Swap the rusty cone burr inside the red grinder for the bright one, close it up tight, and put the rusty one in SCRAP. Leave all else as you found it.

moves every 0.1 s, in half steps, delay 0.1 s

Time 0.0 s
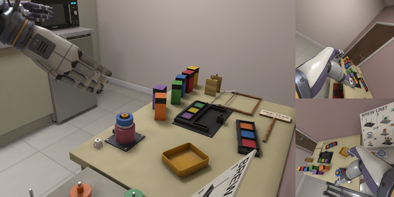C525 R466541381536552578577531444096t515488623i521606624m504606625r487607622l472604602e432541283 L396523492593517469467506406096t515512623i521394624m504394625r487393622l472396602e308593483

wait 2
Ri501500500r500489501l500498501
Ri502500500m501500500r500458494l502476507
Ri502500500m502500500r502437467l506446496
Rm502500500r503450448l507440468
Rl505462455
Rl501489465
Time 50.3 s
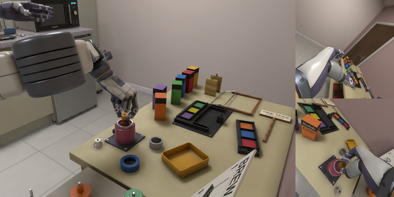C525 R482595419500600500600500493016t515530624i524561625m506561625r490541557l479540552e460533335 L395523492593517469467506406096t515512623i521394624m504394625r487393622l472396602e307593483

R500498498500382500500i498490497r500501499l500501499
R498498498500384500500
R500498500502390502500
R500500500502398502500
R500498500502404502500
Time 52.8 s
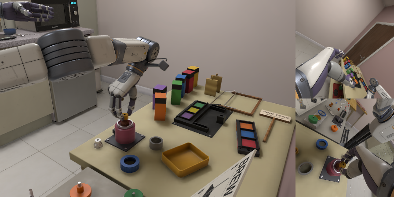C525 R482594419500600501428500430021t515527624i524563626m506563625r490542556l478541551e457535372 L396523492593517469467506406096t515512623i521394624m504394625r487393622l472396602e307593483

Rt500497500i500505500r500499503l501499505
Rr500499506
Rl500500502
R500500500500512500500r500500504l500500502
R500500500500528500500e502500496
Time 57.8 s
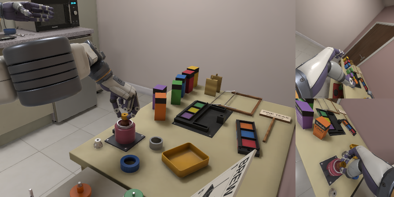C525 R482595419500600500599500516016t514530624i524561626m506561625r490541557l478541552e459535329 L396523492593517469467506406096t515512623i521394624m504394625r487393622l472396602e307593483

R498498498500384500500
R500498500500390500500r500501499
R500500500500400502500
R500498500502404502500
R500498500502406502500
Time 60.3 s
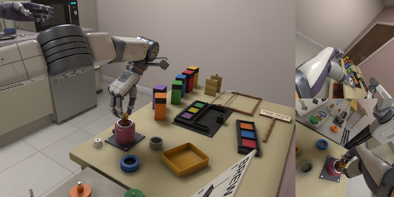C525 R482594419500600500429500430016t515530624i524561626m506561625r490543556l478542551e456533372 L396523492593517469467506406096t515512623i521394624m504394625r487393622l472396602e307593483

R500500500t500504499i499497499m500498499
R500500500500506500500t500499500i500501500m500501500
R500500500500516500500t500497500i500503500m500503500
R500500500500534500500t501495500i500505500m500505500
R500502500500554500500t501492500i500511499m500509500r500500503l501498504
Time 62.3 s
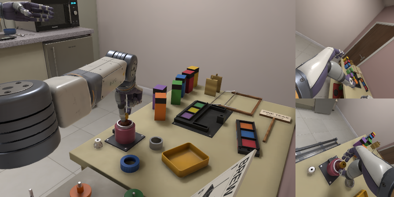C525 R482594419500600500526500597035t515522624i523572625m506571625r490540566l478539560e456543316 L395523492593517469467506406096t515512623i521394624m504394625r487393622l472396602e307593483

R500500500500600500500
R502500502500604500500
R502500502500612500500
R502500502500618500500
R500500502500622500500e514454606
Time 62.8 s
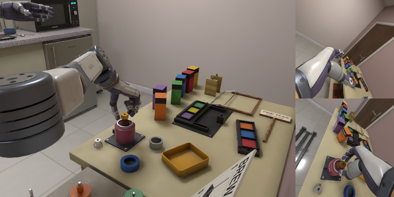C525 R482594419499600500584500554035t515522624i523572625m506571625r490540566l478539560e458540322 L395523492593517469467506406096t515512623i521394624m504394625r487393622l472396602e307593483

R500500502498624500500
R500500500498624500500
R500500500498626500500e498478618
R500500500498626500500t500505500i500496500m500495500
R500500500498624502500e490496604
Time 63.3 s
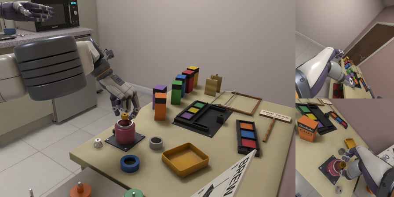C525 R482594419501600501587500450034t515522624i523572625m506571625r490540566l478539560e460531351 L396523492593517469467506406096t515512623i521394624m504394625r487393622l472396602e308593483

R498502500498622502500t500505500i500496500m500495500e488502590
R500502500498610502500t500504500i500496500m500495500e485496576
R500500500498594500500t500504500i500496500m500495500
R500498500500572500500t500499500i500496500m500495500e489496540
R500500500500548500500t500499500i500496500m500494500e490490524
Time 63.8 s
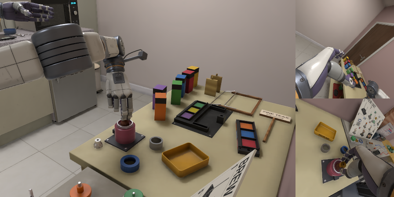C525 R482594419500600500516500401021t514528625i523565625m506563626r490540566l478539560e457531368 L395524492593517469467506406096t515512623i521394624m504394625r487393622l472396602e308593483

R500500500500510500500i500496500m500499499
R500500500500478500500t501500500i500496500
R500500502500446500500t501503500i501500500m500497499
R500500500500424500500t501509498i500497499m500493498r500500499l501500499
R500500500500402500500t501514496i499495498m500492497r500500497l501500497
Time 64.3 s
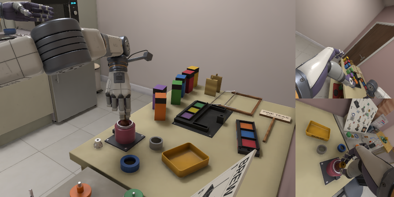C525 R482594419500600500517500401020t515527625i524562626m506561625r490540566l478539560e457529367 L395523492593517469467506406096t515512623i521394624m504394625r487393622l472396602e308593483

R500500500500388500500t501514496i498493497m500491496
R502498500500382500500t501515495i498492497m500491496r500500497l501500497
R500498500500382500500t501517495m499490496r500500497e510502404
R500500502500382500500i499492498r500500497l500500498e510524394
R498498502500380500500t501518495r500500497l500500498
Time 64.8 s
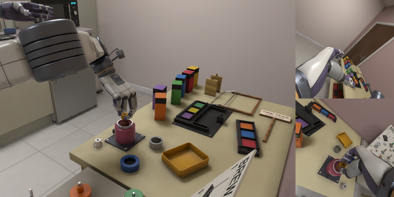C525 R482594419500600500587500450016t516529624i523561625m506560625r491540562l479539556e459528350 L396523492593517469467506406096t515512623i521394624m504394625r487393622l472396602e307593483

R500498500500380500500r500500497l500500498
R498498500500380500500
R500498500500380500500t500517495i499491497m500489495r499501498l500501498
R500498500500384500500
R500498500502394500500
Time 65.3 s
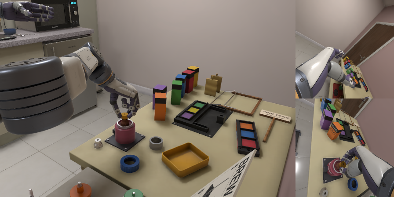C525 R482594419500600499586500552016t515530624i524561625m505560626r490540558l479540552e457540321 L396523492593517469467506406096t515512623i521394624m504394625r487393622l472396602e308593483

R500498500502410500500r500501499l500501499
R500496500502430502500
R500494500500452502500
R500494500500474500500r500502499l500501499
hold
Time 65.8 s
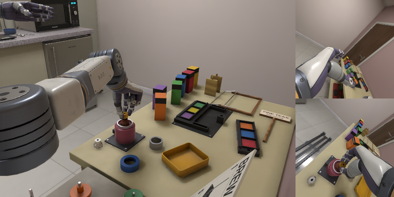C525 R482593419500600500543500590016t515530624i524561625m505560626r490541557l478541551e456544316 L396523492593517469467506406096t515512623i521394624m504394625r487393622l472396602e308593483

R500500498500498500500
hold
hold
R500498500
R498492500500504500500t501516495i498493497
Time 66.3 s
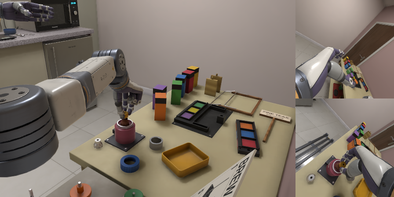C525 R482593419500600500539499592016t515530624i524561625m505560626r490543556l478542551e456544315 L396523492593517469467506406096t515512623i521394624m504394625r487393622l472396602e308593483

R498484498500510500500
R494474488500516500500t501514496i499493498m500490496
R488468476500520500500i499494499
R475472452500522500500m501491496
R463484429500522500500t501514496i499494498
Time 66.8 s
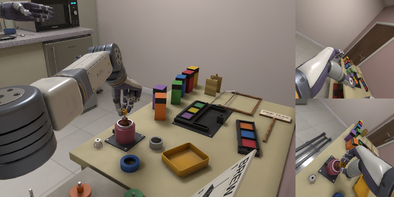C525 R481589417500600500547499588016t515529624i524561625m505559626r490543556l478542551e455544314 L396523492593517469467506406096t515512623i521394624m504394625r487393622l472396602e308593483

R456504409498520500500
R454520405498520500500
R460548419498520500500
R471572443500522502500e461552451
R485586470500520502500e476532474
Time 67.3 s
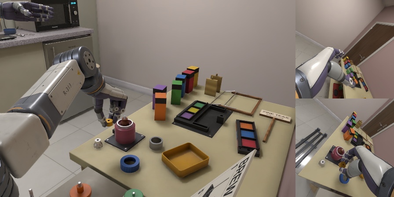C525 R472591398501600500561499579016t515529624i524561625m507560626r490543556l478542551e446555297 L395523492593517469467506406096t515512623i521394624m504394625r487393622l472396602e308593483

R494584488500520502500e492506492
R498576496498520500500
R498564500498520500500
R500550502500520500500
R500542500500516500500
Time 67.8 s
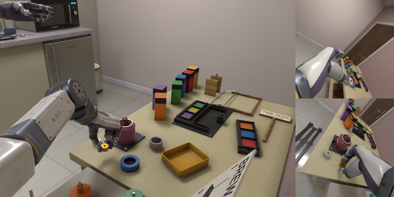C525 R470609394500600500574500567016t515529624i524561625m507560626r490543556l478542551e444558294 L396523492593517469467506406096t515512623i521394624m504394625r487393622l472396602e307593483

R500528500500512500500
R500518500t500510497i499496499m499493497
R500508500t500504499i500499500m500498499
Rt500499500i500501500m500501500
R500502500t500497500i500503500m500503500
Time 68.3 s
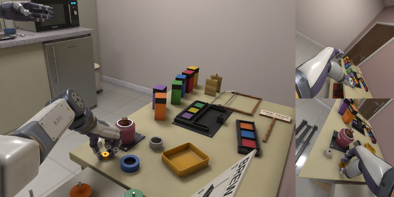C525 R470616394500600500579500561017t515528624i524561625m507560626r490543556l478542551e446556296 L396523492593517469467506406096t515512623i521394624m504394625r487393622l472396602e307593483

Rt500495500i500505500m500505500
R500500500t500492500i500510500m500513499r500500503l500498503
Rt500496500i500507500m500510500r500499504l500499503
R500498500t500499500m500505500r500498507l501498506
Rr500499504l501499503
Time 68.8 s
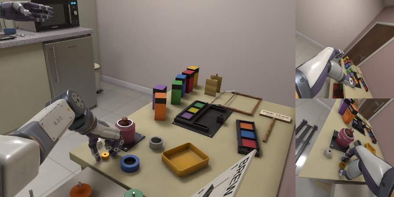C525 R470616394500600500579500561036t515521624i524571625m507572625r490542559l478541553e446556296 L396523492593517469467506406096t515512623i521394624m504394625r487393622l472396602e307593483

Rt500501500r500501503l500500502
Rr500500502l500500502
hold
R500496500
R500490500500502500500r500499502l500500501
R500478500l500500501
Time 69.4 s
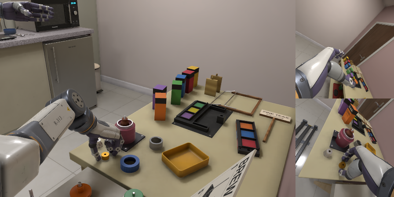C525 R470616394500600500579500561034t515522624i524571625m507572626r490541564l478540558e446556296 L396523492593517469467506406096t515512623i521394624m504394625r487393622l472396602e307593483

R500466500
R500448500t500504499i500499500m499498499l501499501
R500430500500502498500t501509499i499497500m499496499r500500498l501500499
R502414504t500503500i500499500m500498500r499500500l501500500
R506404512500502500500t500507499i499496499m500496499r500500498l500500499
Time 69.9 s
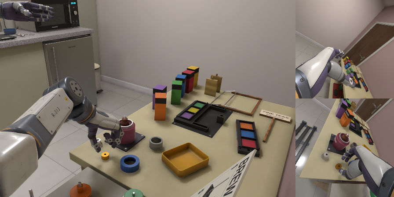C525 R470606394500600500580500560029t515526624i524570625m506570625r490540566l479539559e445557296 L396523492593517469467506406096t515512623i521394624m504394625r487393622l472396602e307593483

R515408532t499496500i500501500m500501500r500500501l500500501
R527428559500502500500
R539456579500502500500t500495501l500500501
R542480587500502500500m500501501
R540500583500502500500
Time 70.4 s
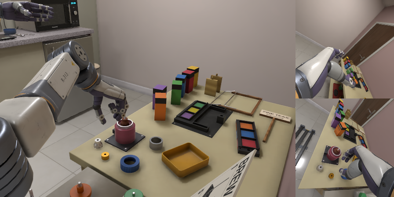C525 R474588403500600500581500559030t515525624i523570625m506569625r490540566l479539559e452549306 L395523492593517469467506406096t515512623i521394624m504394625r487393622l472396602e307593483

R537512573
R527526555
R517538530502502500500
R508544512
R502540502
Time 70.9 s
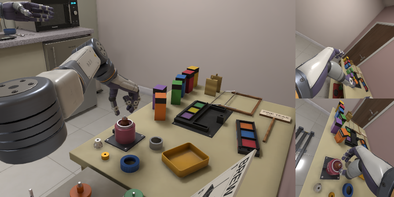C525 R482592419500600500582500557031t515524624i523570625m506570626r490540566l479539559e458543321 L396524492593517469467506406096t515512623i521394624m504394625r487393622l472396602e308593483

R500530500500502498500t500506500i500496500m500494500e500496500
R500520500e500494500
R500510500t500505500i500496500m500494500e500498500
Rt500504500i500496500m500494500
Rt500504500i500496500m500494500
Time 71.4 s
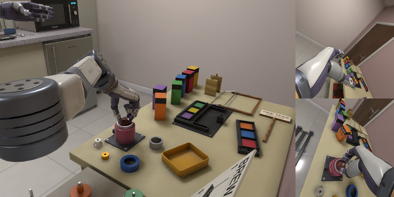C525 R482598419501600500582499557020t515530624i523566625m506563626r490540566l479539559e458543321 L395523492593517469467506406096t515512623i521394624m504394625r487393622l472396602e308593483

Rt500504500i500496500m500494500
Rt499500500i500495500m500494500
Ri500495500m500499499
Ri500495500
Rt501509498i500498499m500495498
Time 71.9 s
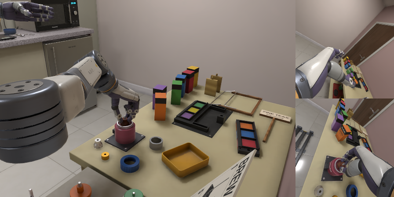C525 R482598419501600500582499557013t515531625i524560626m506558626r490540566l479539559e458543321 L396523492593517469467506406096t515512623i521394624m504394625r487393622l472396602e308593483

Rt502519494i499495497m500489496r500500497l500500498
R498500500t502522492i498492496m499488495l501500497
R498498502500502500500r500500497
R500494502500504500500i498491497m499488495r500500497l501501498
R500486502500506500500t502519493r500500497l501500498
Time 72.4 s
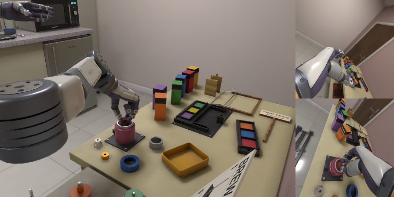C525 R482598419501600500583499556009t515534624i524559625m506557626r490540563l479539557e458543321 L396523492593517469467506406096t515512623i521394624m504394625r487393622l472396602e308593483

R500478500500506500500t502520493i498490497r500500497l500500498
R498468500500506500500t502523491i498489496m499487493r500500497l500500498
R498460500500508500500t502526489i498487495m499485492l500500498
R498452502502508500500t502527489r500501498l500501498
R502444500502508500500r500501498l500501498
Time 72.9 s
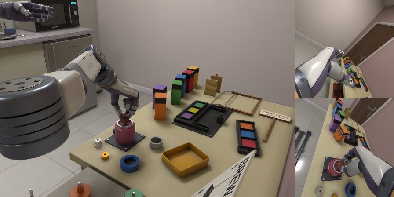C525 R482592419500600500586500551008t516535624i524559625m505557626r490540559l479540553e458542322 L396524492593517469467506406096t515512623i521394624m504394625r487393622l472396602e308593483

R514448490500506500500
R532454479498508500500
R553478465498508500500i497487495r499501499l500501499
R565490459500508500500t501523490i498488495m500487493
R575500451500508500500t501518493i498491496m500489494r500501499
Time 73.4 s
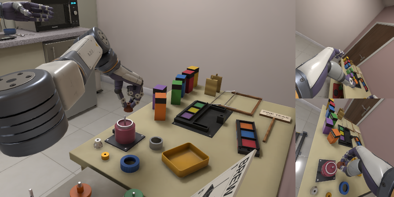C525 R487583415501600500589499546008t516535624i524559625m506557626r490541557l478541551e457541321 L395523492593517469467506406096t515512623i521394624m504394625r487393622l472396602e307593483

R581500450500508500500i498491497r500502499
R587500444500508500500t501519493m499489495e491510472
R593500442500508500500t501521492e492506478
R599500438500508500500t500519493e492506480
R599504438500508498500t501522492i498489496m499488494e496504490
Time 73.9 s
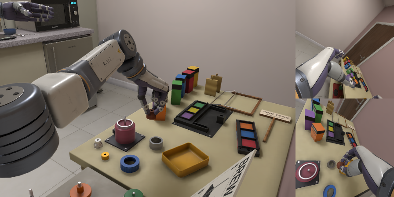C525 R506583403500600500591500541009t516534624i524559625m506557626r490543556l478542551e456544314 L395523492593517469467506406096t515512623i521394624m504394625r487393622l472396602e307593483

R595520438500508498500t501524490i498488495m499486493
R583540446500508498500t502527489i498487495m499485492
R561564461500506500500
R536578477500506500500
R516582490500508500500
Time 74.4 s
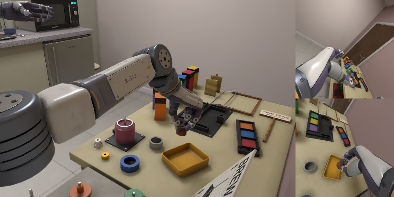C525 R527589390500600500594500535009t516534624i525559625m507557626r490543556l478542551e455546313 L396523492593517469467506406096t515512623i521394624m504394625r487393622l472396602e307593483

R506576496500508498500t501524490i497489496m498486493
R500566500500508498500t501519493i497492497m498489494
R500556502500508498500
R500546502500508500500
R500536500500506500500
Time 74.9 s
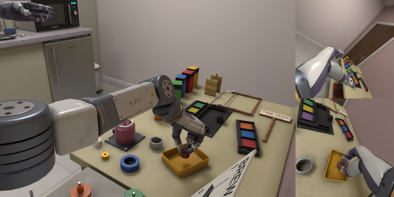C525 R529606388501600500596499529009t516534624i523559625m506557626r490543556l478542551e456548314 L396523492593517469467506406096t515512623i521394624m504394625r487393622l472396602e307593483

R500524500
R500514500
hold
hold
hold
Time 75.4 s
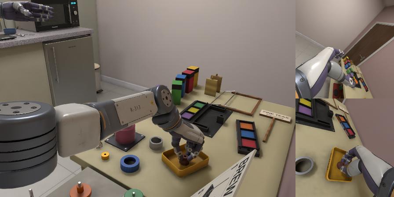C525 R529612388501600500596499527009t516534624i523559625m506557626r490543556l478542551e456549315 L396523492593517469467506406096t515512623i521394624m504394625r487393622l472396602e307593483

Rt500514495i499493497m500492496
Rt500505499i500498499m500497499
Rt500499500i500501500m500501500
Rt500497500i500503500m500503500
Rt500496499i500505500m500505499
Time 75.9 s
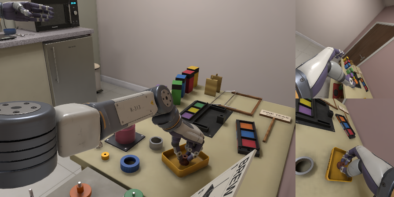C525 R529612388501600500596499527013t516532624i524561625m506559626r490543556l478542551e456549315 L396523492593517469467506406096t515512623i521394624m504394625r487393622l472396602e307593483

R500498500500502500500t500490500i500511500m500514499r500498504l500498504
R500492500500504500500t500493500i500512500m500514499l500499503
R500484500500508500500i500505500m500507500r500498507l501498506
R498468500500512500500i500499500m500500501r500500504l501500503
R498454500500516500500m500498500r500500502l500500503
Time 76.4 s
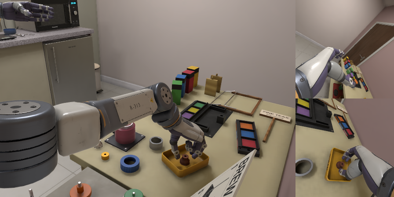C525 R529610388501600500597499523033t516524624i524572625m506572625r490541562l478540556e456549315 L396523492593517469467506406096t515512623i521394624m504394625r487393622l472396602e307593483

R500434500500516500500r500500502l500500502e500482504
R500420500500516500500
R494410502500516500500r500500502
R482412504500516500500r500500502l500500501
R452434515500516500500
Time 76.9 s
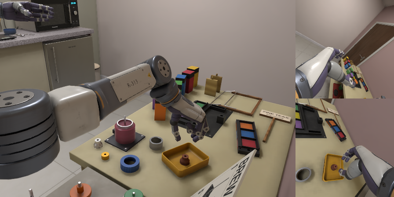C525 R528591389501600501600499509032t515524624i524570625m506570625r490541565l478540559e456545316 L395523492593517469467506406096t515512623i521394624m504394625r487393622l472396602e307593483

R420462524500516502500
R395488532500516502500l501499501
R385498534500516500500e500492504
R379502536500516500500e502486510
R377502536498516500500
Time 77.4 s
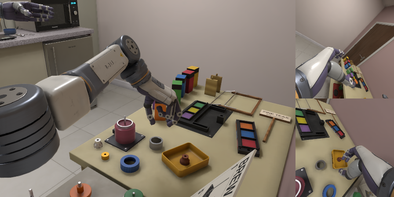C525 R508586395501600501600499497032t515524624i524570625m506570625r490541566l479539560e456544315 L396523492593517469467506406096t515512623i521394624m504394625r487393622l472396602e307593483

R377502536498516502500
R377502536500516502500
R379502536500516502500
R381504536500516502500e511470560
R389506534500516502500e511470566
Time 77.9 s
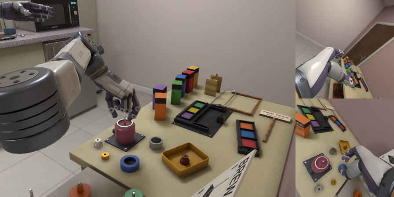C525 R477586404502600501598498483032t515524624i524570625m506570625r490541566l479539560e458539325 L396523492593517469467506406096t515512623i521394624m504394625r487393622l472396602e307593483

R399514530500516502500e509474568
R424534523500516504500e507486562
R450554515498518504500
R476564508498518502500
R490562504500516500500
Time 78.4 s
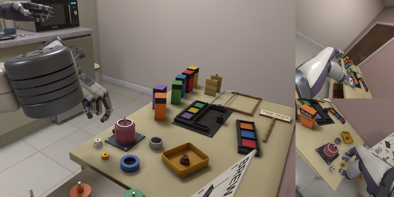C525 R461594409501600500595499469032t515524624i524570625m506570625r490541566l479539560e460536339 L395523492593517469467506406096t515512623i521394624m504394625r487393622l472396602e308593483

R498550502500514500500
R500538500500512502500
R500526500500508502500
R500518500
R500508500500502500500
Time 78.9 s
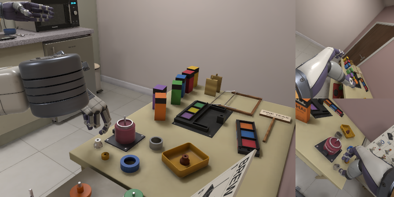C525 R460603409500600500592500461032t515524624i524570625m506570625r490541566l479539560e461539342 L396523492593517469467506406096t515512623i521394624m504394625r487393622l472396602e308593483

hold
hold
R500506500
R502514500
R502526500
R502536500
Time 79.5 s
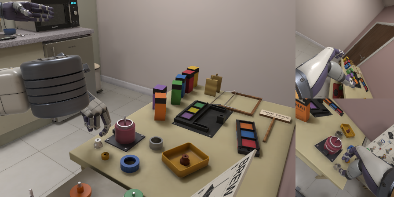C525 R460604409500600500592500461032t515524624i524570625m506570625r490541566l479539560e461540342 L395523492593517469467506406096t515512623i521394624m504394625r487393622l472396602e308593483

R502538500e502508506
R502534498t500504500i500497500m500496500e500506508
R500524500
R500516500i500496500m500496500
Rt499503500i500497500m500496500
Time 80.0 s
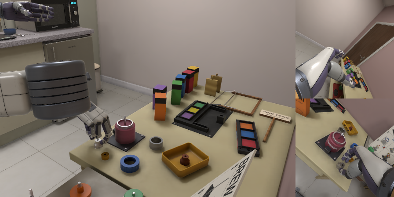C525 R461612409500600500592500461026t516527624i524568625m506567625r490541566l479539560e462542344 L395524492593517469467506406096t515512623i521394624m504394625r487393622l472396602e308593483

Rt499503500i500496500m500496500
Rt500503500i500496500m500496500
Rt500503500i500496500m500496500
Rt500503500i500496500m500496500
Rt500504500i500496500m500496500
